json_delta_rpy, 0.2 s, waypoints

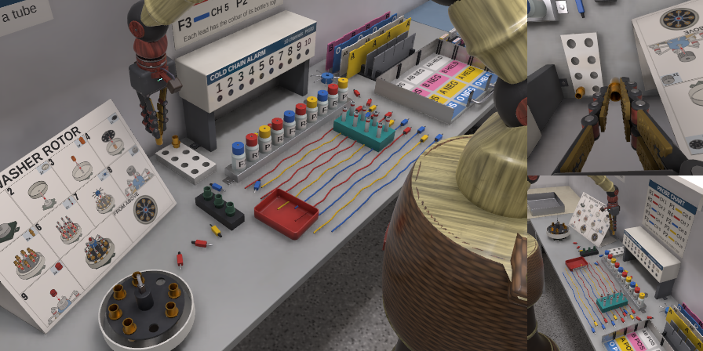R 788 -89 179, 12 -6 -99, 36 93 -1, 15. Base. Camera 175 729 871, 29 -70 -65, -93 -38 0

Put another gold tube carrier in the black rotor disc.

{"arm": {"position": {"x": -22.3, "y": 46.9, "z": 15.7}, "rotation": {"roll": 0.3, "pitch": 0.8, "yaw": 0.0}, "grip": 0.06}, "base": {"forward": 0.3, "left": -0.6, "turn_left": 0.0}}
